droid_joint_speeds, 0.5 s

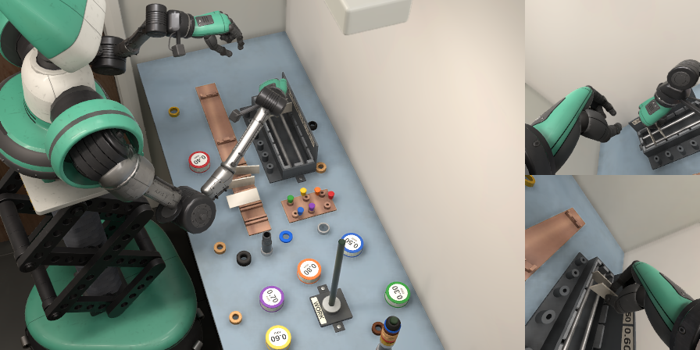R joints 34 15 -24 93 47 -69 -55, 568 -42 82, 36 4 -93, 23 96 13, 0, tips 15 39 124, 17 52 126, 7 45 62, -10 42 56, -22 41 51. L joints 39 15 -37 135 0 -95 34, 478 24 287, 44 -10 -89, -88 16 -45, 7, tips 15 -31 125, 15 -63 126, 6 -43 74, -10 -40 66, -21 -39 60. Torso joints 243. Base. Camera -88 -1178 1540, 28 52 -80, 88 -48 0

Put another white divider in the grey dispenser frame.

[-0.03, 0.00, 0.02, 0.00, 0.00, 0.05, 0.00, 1.00, 0.000, 0.000, 0.000, 0.000, 0.000, 0.000, 0.000, 0.000, 0.000, 0.000, 0.000, 0.000, 0.000, 0.000, 0.000, 0.00, 0.00, 0.00, 0.00, 0.00, 0.00, 0.00, 0.92, 0.000, 0.000, 0.000, 0.000, 0.000, 0.000, 0.000, 0.000, 0.000, 0.000, 0.000, 0.000, 0.000, 0.000, 0.000, 0.000, 0.000, 0.000, 0.000]
